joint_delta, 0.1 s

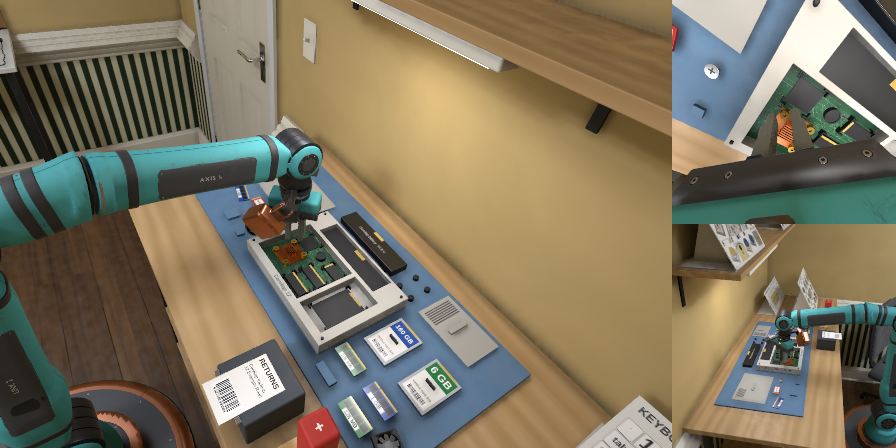R joints 12 0 100 0 80 136, 641 -124 63, 0 0 -100, 52 -85 0, 19. Base. Camera 134 -617 743, 60 44 -67, 65 -75 8

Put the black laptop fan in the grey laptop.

R499501509500490500500
